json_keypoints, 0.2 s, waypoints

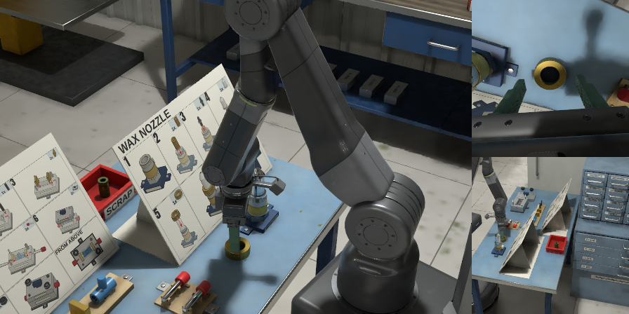R 388 21 56, 0 0 -100, -54 84 0, 76. Base. Camera -357 892 1083, 53 -62 -58, -76 -65 -1
{"arm": {"points": [388.6, 20.9, 176.1, 414.3, -18.9, 55.9, 362.6, 61.5, 56.3]}, "base": [0.0, 0.0, 0.000]}

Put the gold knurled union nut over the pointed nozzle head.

{"arm": {"points": [389.0, 21.1, 163.5, 414.9, -18.9, 43.3, 362.8, 62.0, 43.7]}}
